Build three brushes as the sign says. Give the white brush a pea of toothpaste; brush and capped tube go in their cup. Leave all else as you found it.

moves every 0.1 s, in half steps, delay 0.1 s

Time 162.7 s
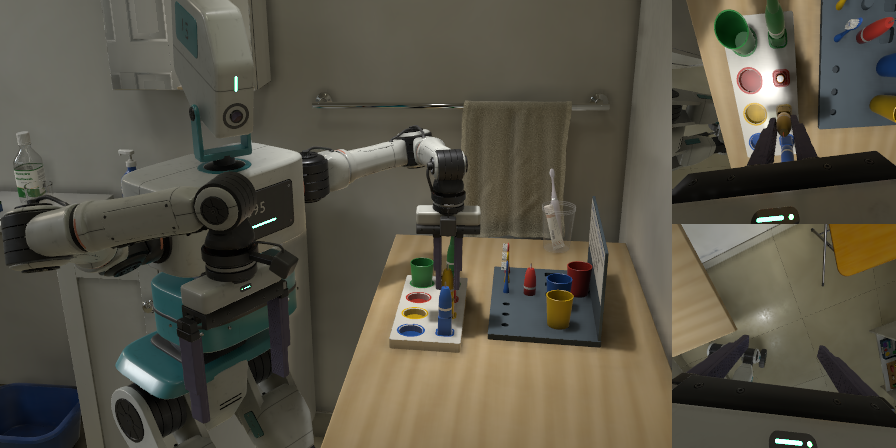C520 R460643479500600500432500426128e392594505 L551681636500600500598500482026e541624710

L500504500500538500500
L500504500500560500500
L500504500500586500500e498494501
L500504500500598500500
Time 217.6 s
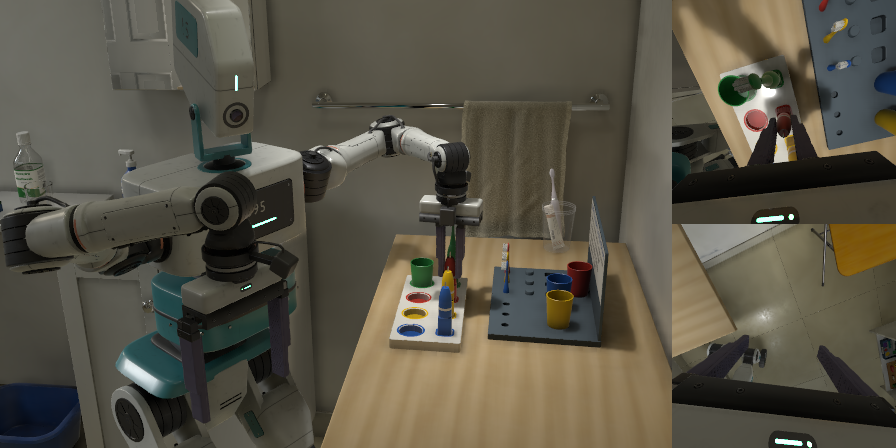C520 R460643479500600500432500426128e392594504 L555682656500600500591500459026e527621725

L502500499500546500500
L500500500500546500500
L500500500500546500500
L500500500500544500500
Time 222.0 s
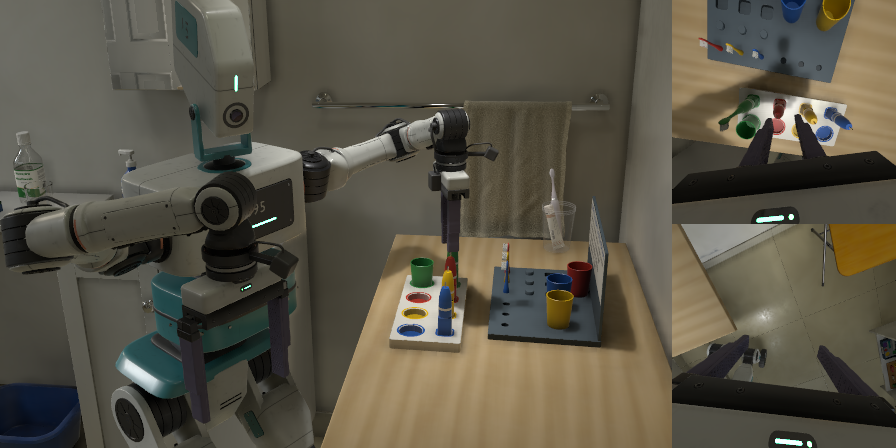C520 R460643479500600500432500426128e392594504 L554664651500600500517500401040e534622719

L495500473499426498500
L494500471500426500500
L494502471500426500500
L495502473500426500500
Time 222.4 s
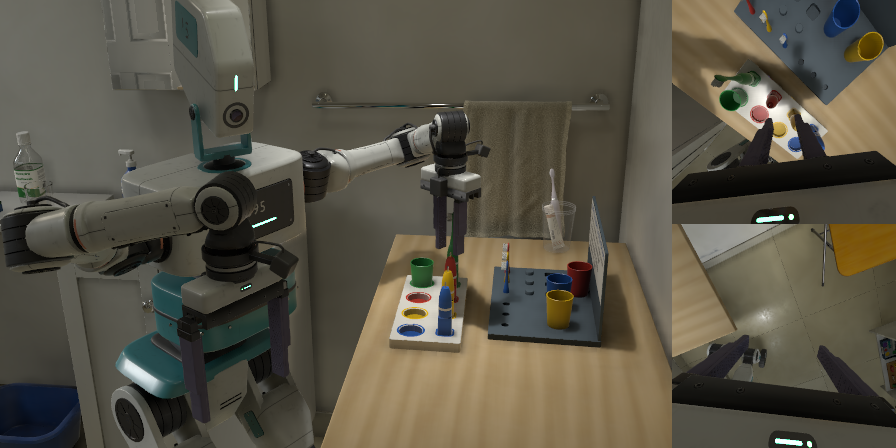C520 R460642479500600500432500426128e392594504 L553664645500600501567500426040e539624713

L493500474497426500500e516500481
L493500474497428500500e514496483
L496508477500438500500e514500485
L498514483500452500500
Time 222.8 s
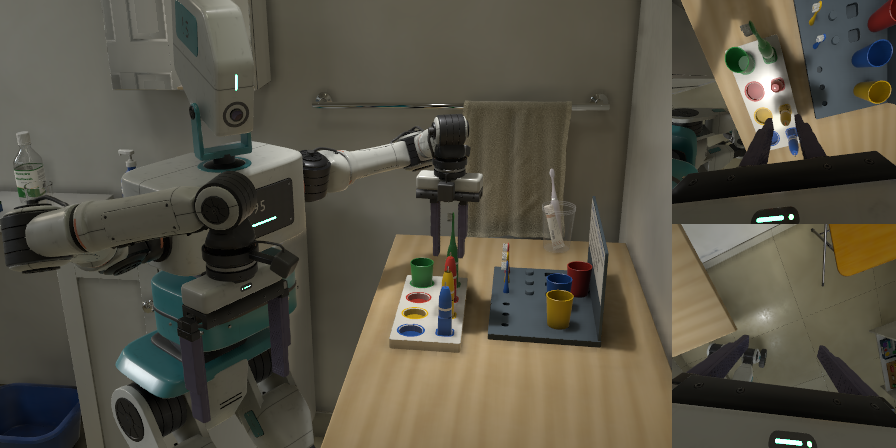C520 R461642479500600500432500426128e392594504 L551664639500600500596500474040e543625708

L498512489500470500500
L498510494500484500500
L497508497500492500500
hold
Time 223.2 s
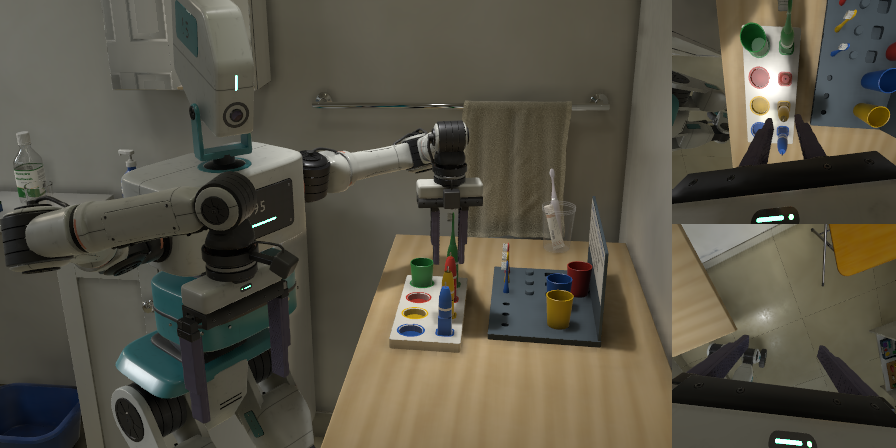C520 R460643479500600500432500426128e392594504 L551666636500600501600500499040e544626706

L500500500
hold
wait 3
L500518500
L501538502499498498500
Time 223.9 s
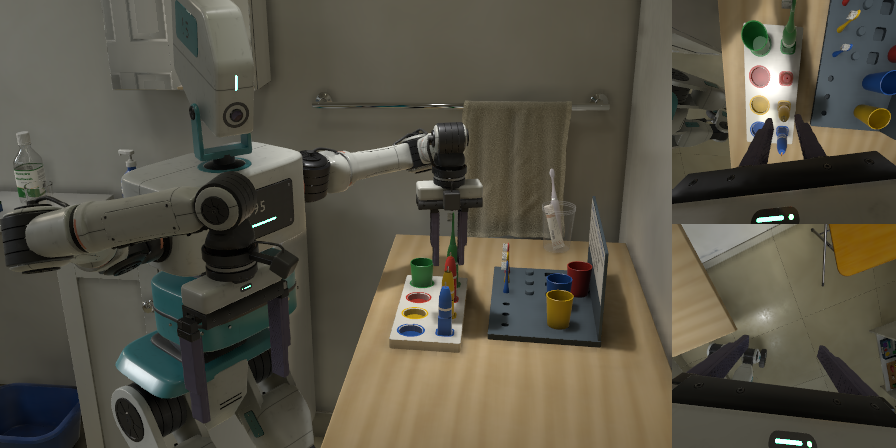C520 R461643479500600500432500426128e392594504 L551667636500600500600500500040e544626706

L501550502
L500554500498500501500
L500548500
L500536500
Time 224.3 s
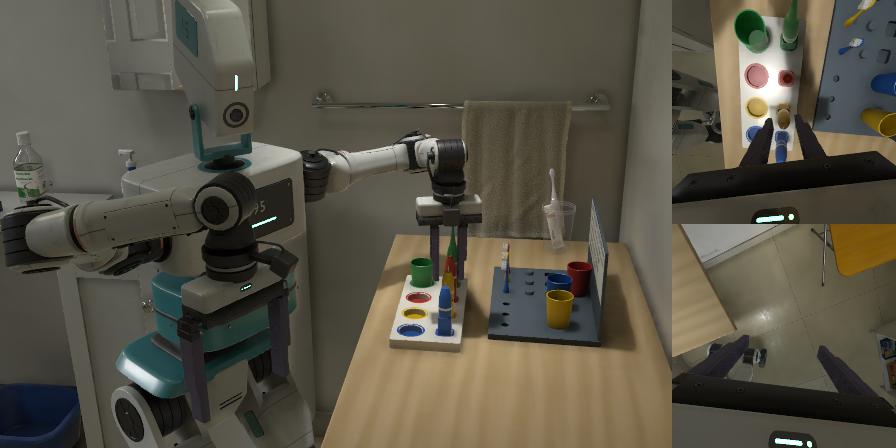C520 R460642479500600500432500426128e392594504 L551677636500600500600500501040e542627709

L500518500
L500504500
hold
L500500500500500500460
hold
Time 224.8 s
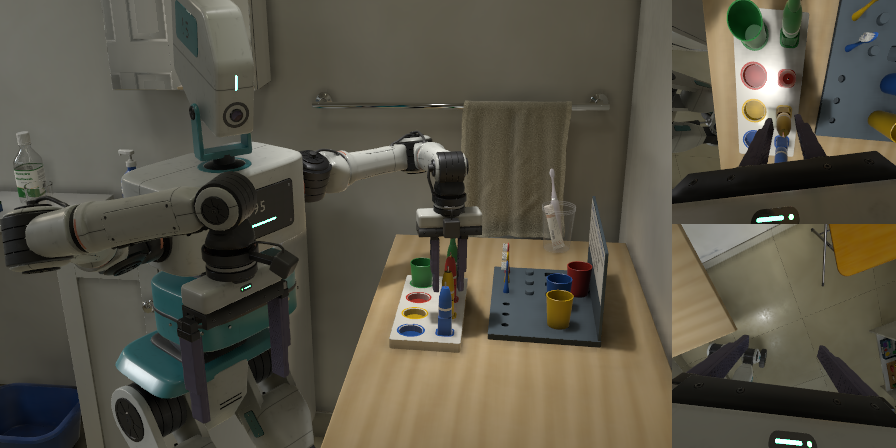C520 R461643479500600500432500426128e392594504 L551682636500600500600500501040e541627710

hold
hold
hold
hold
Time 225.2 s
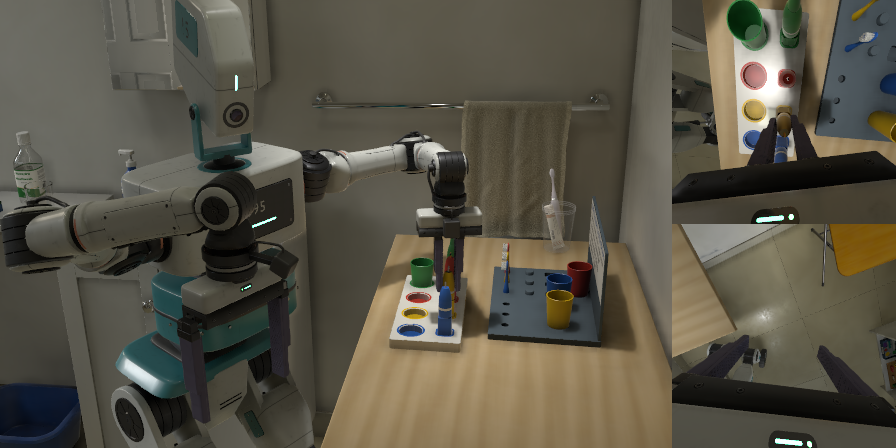C520 R461643479500600500432500426128e392594504 L551682637500600500600500501026e541627710

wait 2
L500500500500528500500
L500500500500558500500
L500500500500568500500
L500500500500566500500
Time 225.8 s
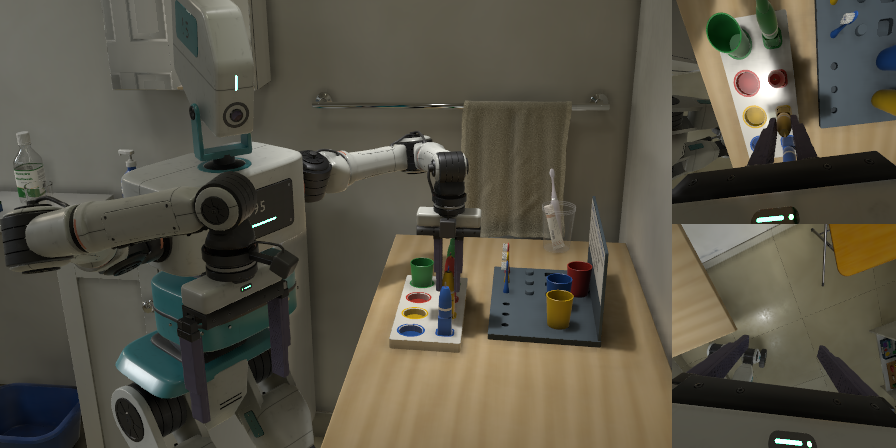C520 R461643479500600500432500426128e392594504 L551682636500600500596500473026e541627710

L500500500500558500500
L500500500500550500500
L500500500500546500500
L500500500500546500500
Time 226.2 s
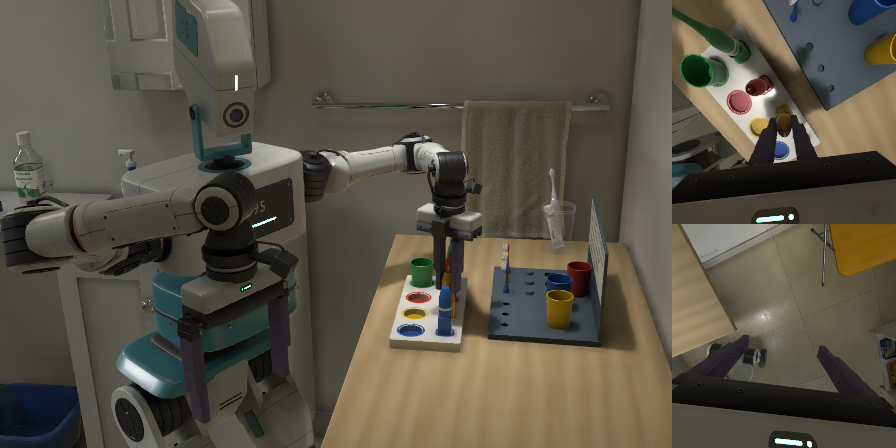C520 R461643479500600500432500426128e392594504 L551682636500600499576500435026e541628710

L500500500500544500500
L500500500502544499500
L500500500502546499500
L500500500500546500500
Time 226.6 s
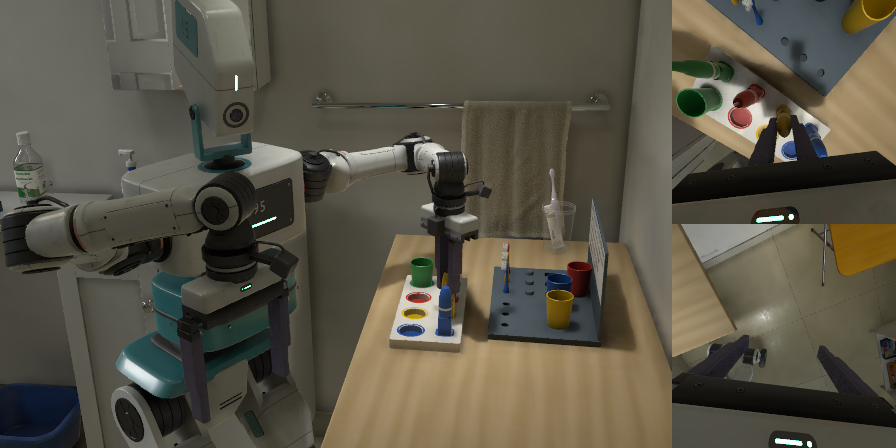C520 R461643479500600500432500426128e392594504 L551682636500600500549500413026e541628710

L500500500500544500500
L500500500500544500500
L500500500500546500500
L500500500500546500500
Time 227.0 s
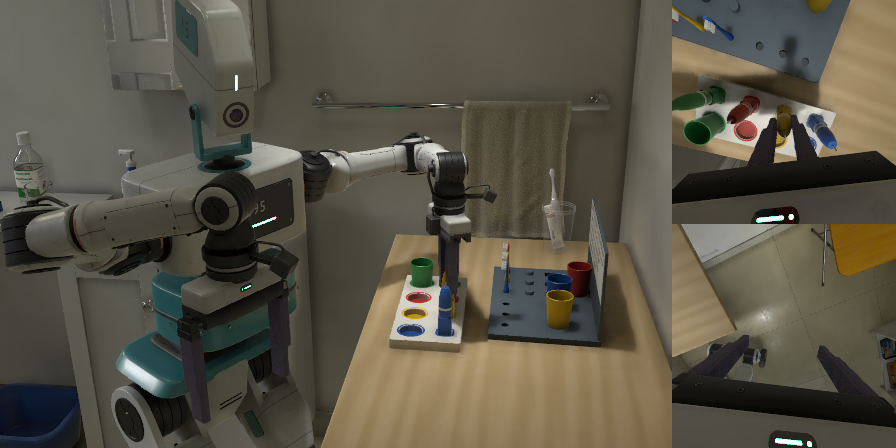C520 R461643479500600500432500426128e392594504 L551682636500600500517500401026e541628710

L498500501502546499500
L498500501502544499500
L500500500500532500500
L500500500500500500500
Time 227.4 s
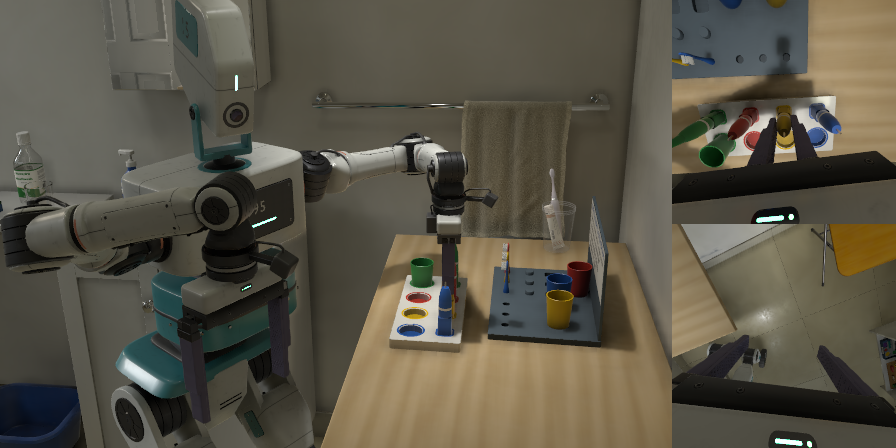C520 R461643479500600500432500426128e392594504 L551682636500600500485500401026e541628710

hold
hold
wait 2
L500500500500502500500
L500500500500516500500
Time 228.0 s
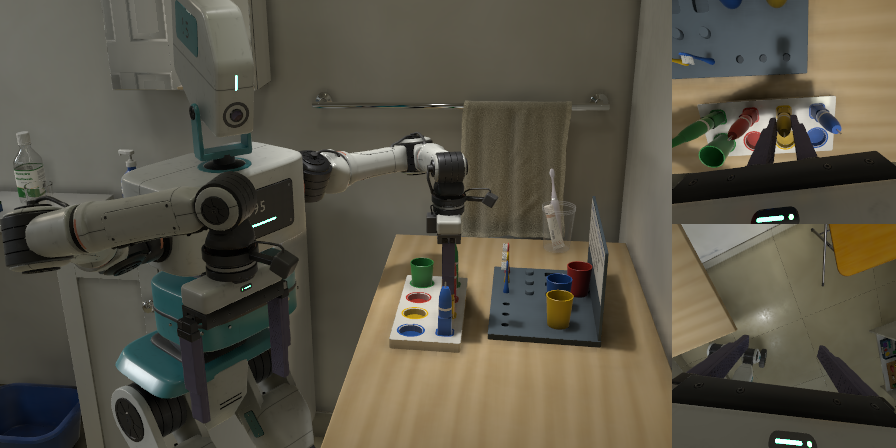C520 R461643479500600500432500426128e392594504 L551682636500600500487500401026e541628710

L500500500500530500500
L500500500500536500500
L500500500500538500500
L500500500500536500500
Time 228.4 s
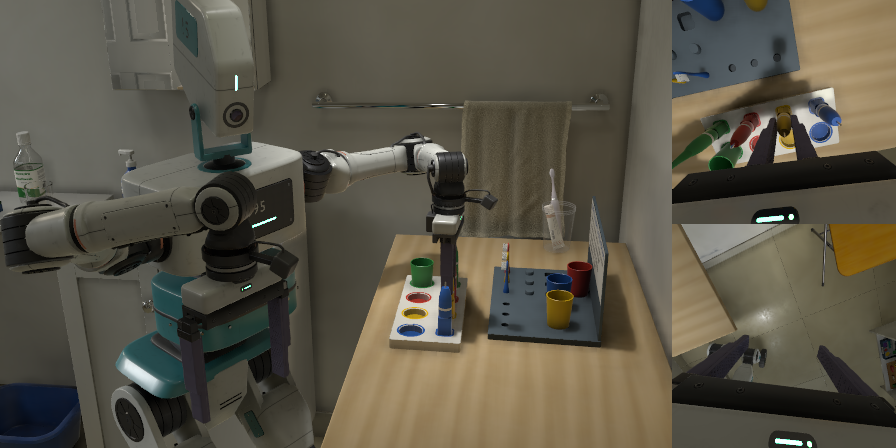C520 R461643479500600500432500426128e392594504 L551682636500600499468500405026e541628710

L498500501500532500500
L498500501500520500500
hold
hold
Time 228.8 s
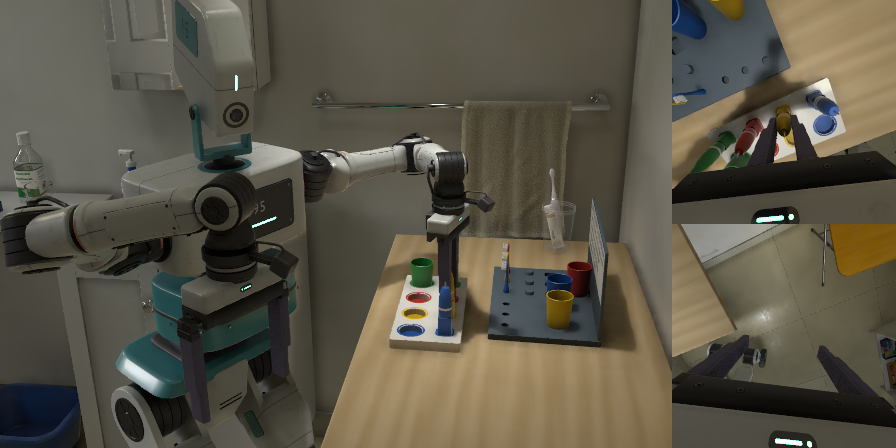C520 R460643479500600500432500426128e392594504 L551682636500600499452499412026e541628710

L500500500502486499500
L500500500500474500514
L500500500500478500500
hold
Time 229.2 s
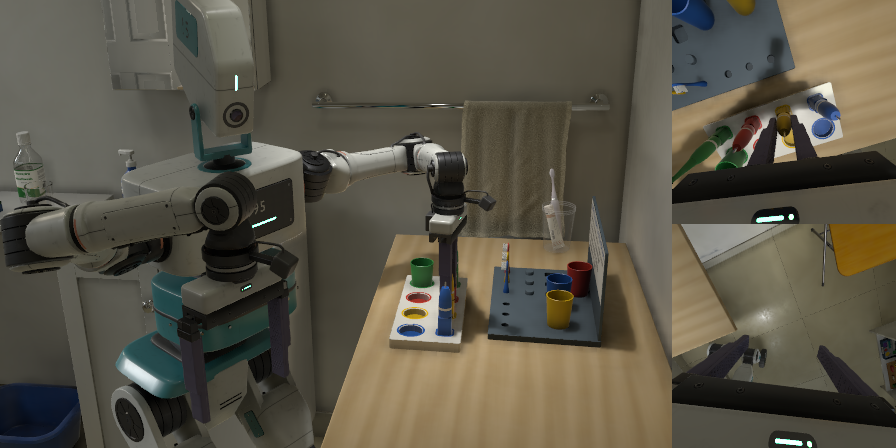C520 R461643479500600500432500426128e392594504 L551682636500600499463499407026e541628710

L500500500500498500500
hold
hold
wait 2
L500474500
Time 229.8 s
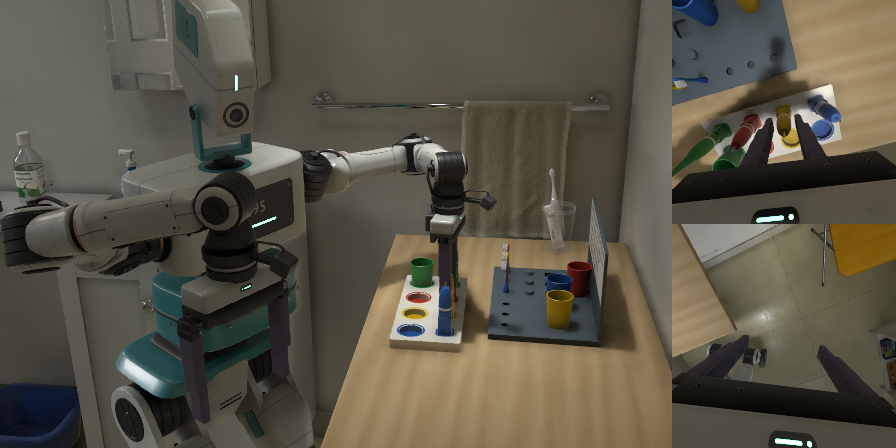C520 R461643479500600500432500426128e392594504 L551682636500600499465499406040e541628710

L500446500
L504424502
L509416508500498500500
L534436526501496502500
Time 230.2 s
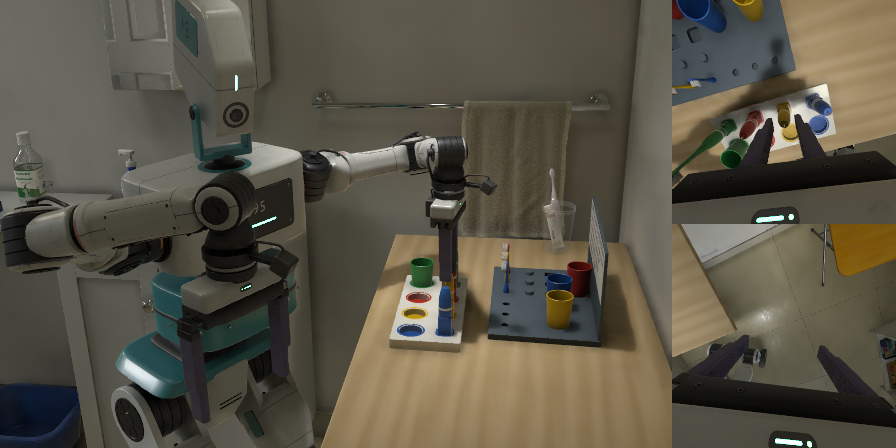C520 R460643479500600500432500426128e392594504 L551671637500600499465499406040e543627708

L558466545501494502486
L571494558500494500500
L576512561502494499500
L576518561502492499500
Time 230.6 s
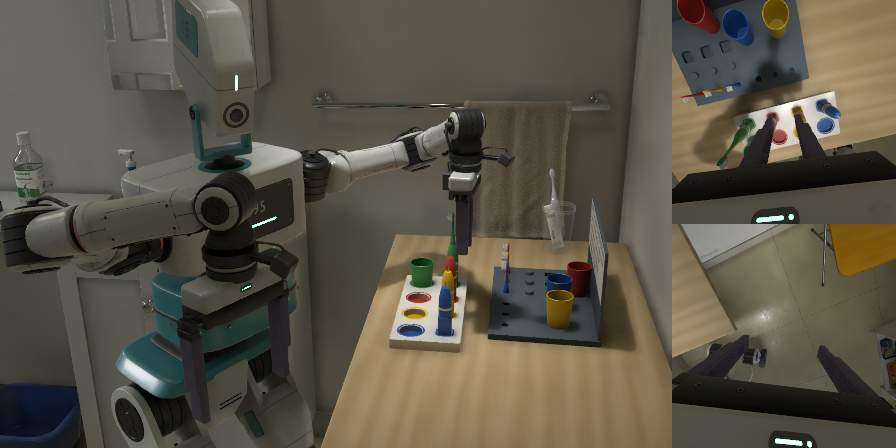C520 R461643479500600500432500426128e392594504 L562663645500600499469499405040e541625711

L578520559502492499500
L578522559502494499500
L573526556502494499500
L556534544500494497500
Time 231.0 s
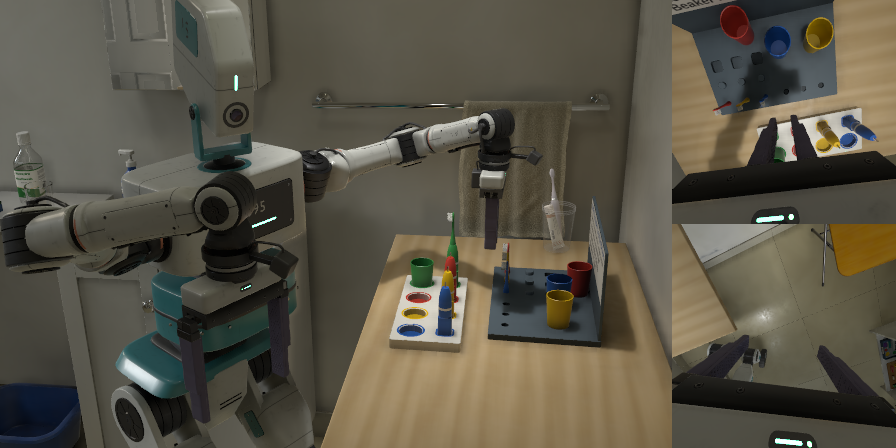C520 R460642479500600500432500426128e392594504 L579667659499600500474499403026e537624715

L538538528500496497500
L520530514
L510520505
L501510502
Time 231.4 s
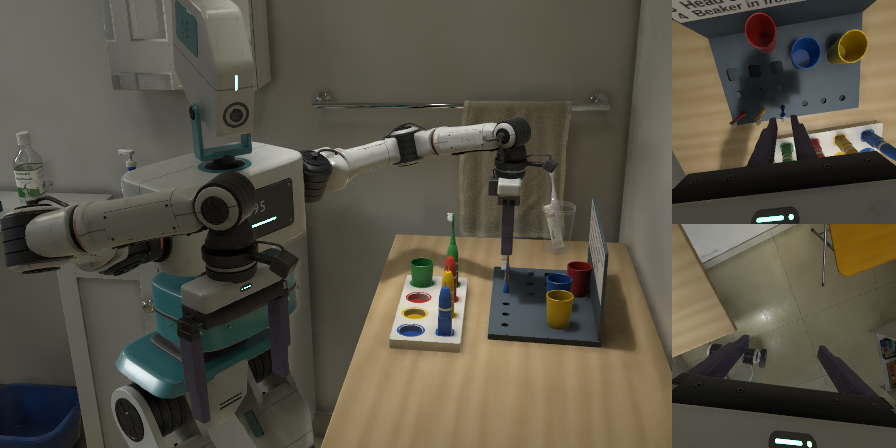C520 R461642479500600500432500426128e392594504 L588674666499600500477499403026e536624717

L500504500
hold
hold
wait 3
L500526500
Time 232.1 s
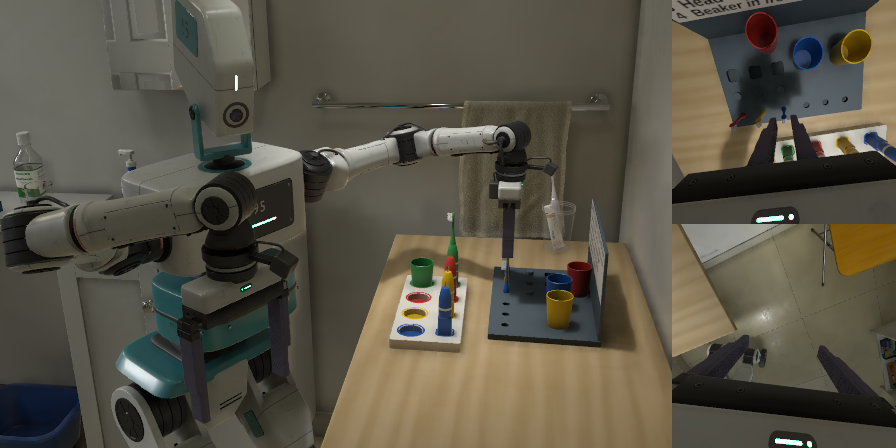C520 R461643479500600500432500426128e392594504 L588675666500600500477500403026e536624717

L502554499502498499500
L502574499
L500578500500500500500
L500568500
